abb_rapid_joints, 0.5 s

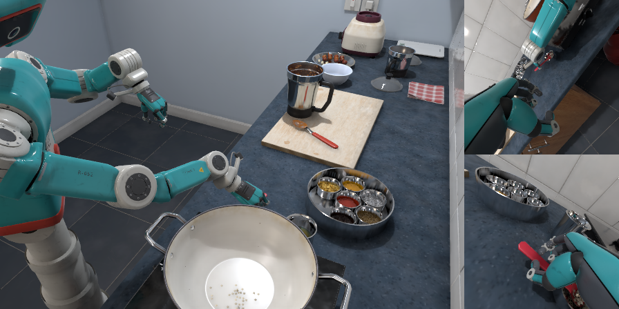R joints 52 -2 -42 38 -15 -57 108, 502 -87 38, 40 19 -90, 56 -83 8, 5, tips 11 20 72, 12 39 73, 4 30 42, -7 29 37, -14 27 33. L joints 34 51 -22 130 70 -84 2, 298 121 182, 0 -1 -100, -64 77 0, 16, tips 10 -13 72, 11 -48 73, 4 -29 49, -6 -27 43, -14 -26 39. Torso joints 445. Camera 237 -654 655, 26 76 -60, 95 -32 0
T_ROB_R: MoveAbsJ [52.1,-1.6,-42.1,37.8,-15.4,-57.3,107.5], vmax, fine, tool0;
T_ROB_R: g_MoveTo 4.8;
T_ROB_R: Set_thumb [11.2,19.7,72.3];
T_ROB_R: Set_index [11.7,38.9,73.2];
T_ROB_R: Set_middle [4.2,29.9,41.9];
T_ROB_R: Set_ring [-6.7,28.8,36.9];
T_ROB_R: Set_little [-14.3,27.2,33.4];
T_ROB_L: MoveAbsJ [33.6,50.7,-22.1,130.2,69.9,-84.3,2.4], vmax, fine, tool0;
T_ROB_L: g_MoveTo 16.0;
T_ROB_L: Set_thumb [10.2,-12.8,71.8];
T_ROB_L: Set_index [10.6,-48.3,72.8];
T_ROB_L: Set_middle [3.8,-29.0,48.9];
T_ROB_L: Set_ring [-6.5,-26.9,43.1];
T_ROB_L: Set_little [-14.0,-25.7,39.3];
Set_torso [444.9];

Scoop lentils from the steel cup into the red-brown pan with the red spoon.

T_ROB_R: MoveAbsJ [53.0,1.4,-50.4,44.3,-1.8,-60.4,85.4], vmax, fine, tool0;
T_ROB_R: g_MoveTo 0.0;
T_ROB_R: Set_thumb [11.7,26.6,69.4];
T_ROB_R: Set_index [12.8,32.5,69.8];
T_ROB_R: Set_middle [4.3,29.9,41.9];
T_ROB_R: Set_ring [-6.8,28.4,37.1];
T_ROB_R: Set_little [-14.0,27.2,33.4];
T_ROB_L: MoveAbsJ [33.6,50.7,-22.1,130.2,69.9,-84.4,2.5], vmax, fine, tool0;
T_ROB_L: g_MoveTo 15.8;
T_ROB_L: Set_thumb [10.8,-13.2,71.5];
T_ROB_L: Set_middle [3.8,-29.0,49.0];
T_ROB_L: Set_little [-13.9,-25.7,39.4];
